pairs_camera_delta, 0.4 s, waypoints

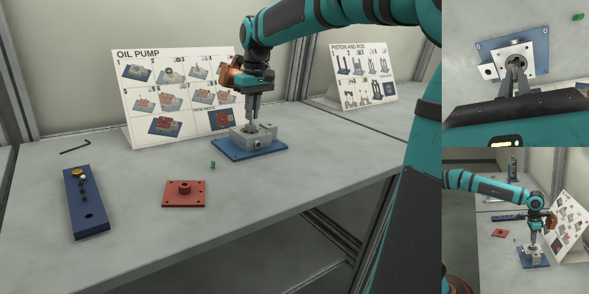R 91 -96 800, -3 89 45, -86 20 -46, 11. Camera 375, 3 -89 -45

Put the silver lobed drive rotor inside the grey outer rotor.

position x=+1 y=+6 z=+3 grip=-11
